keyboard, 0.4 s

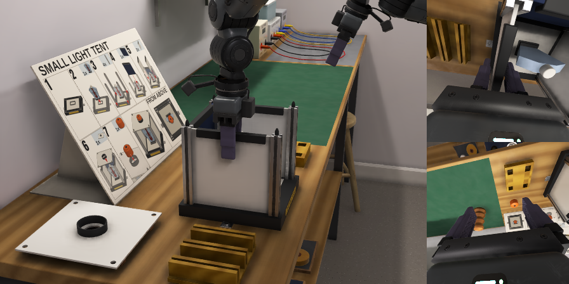R 324 339 1495, -36 93 10, -29 -1 -96, 94. L 34 441 1085, 0 100 0, 30 0 95, 31. Base. Camera 606, 0 36 93, 100 1 0

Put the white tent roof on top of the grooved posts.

L> r43
